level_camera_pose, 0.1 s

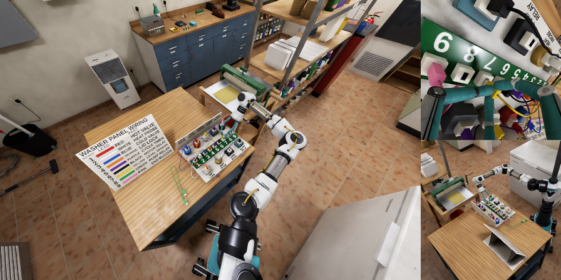R 100 834 591, -46 79 -40, -58 -61 -54, 5, tips 0 -1 197, 11 5 199, -13 4 199. Base. Head -71 56. Camera 902, 0 83 56, 100 0 0
R525709398454579460442439446005t500500500i500500500m500500500 B500500500 E500500

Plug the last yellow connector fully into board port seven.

R525709398454579460442439446001t500489504i488493496m513495496
